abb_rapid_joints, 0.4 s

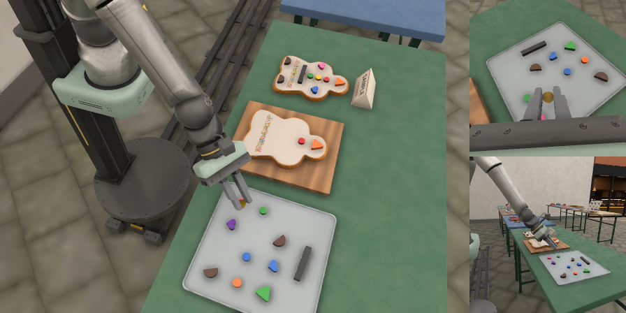R joints 55 31 28 123 -144 20 -43, 530 -308 91, 59 -39 -71, -55 -83 0, 17. Torso joints 446. Camera 624 -662 783, -17 55 -82, 95 31 1
MoveAbsJ [55.3,30.8,27.8,122.5,-143.6,19.8,-42.9], vmax, fine, tool0;
g_MoveTo 16.8;
Set_torso [446.5];

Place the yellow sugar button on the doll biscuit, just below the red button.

MoveAbsJ [49.9,29.6,32.4,126.5,-144.3,22.2,-43.0], vmax, fine, tool0;
g_MoveTo 11.9;
